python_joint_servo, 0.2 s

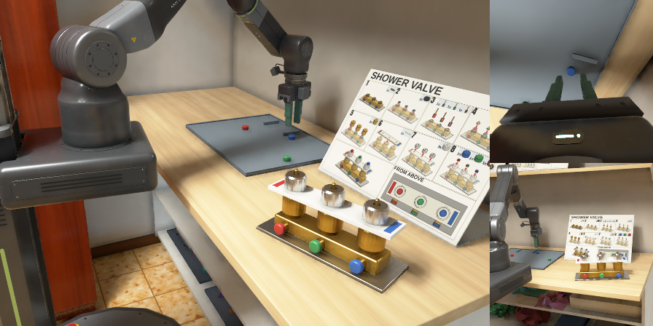R joints -25 64 64 0 52 89, 649 209 870, 0 0 -100, 89 45 0, 34. Torso joints 539. Base. Camera 54 -951 1258, 33 86 -38, 94 -34 2
arm.servo_j([-0.445, 1.115, 1.111, 0.001, 0.911, 1.548])
arm.gripper.move(0.034)
torso.move(0.539)
base.move(0.000, 0.000, 0.000)

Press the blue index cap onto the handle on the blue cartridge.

arm.servo_j([-0.443, 1.121, 1.110, 0.002, 0.906, 1.546])
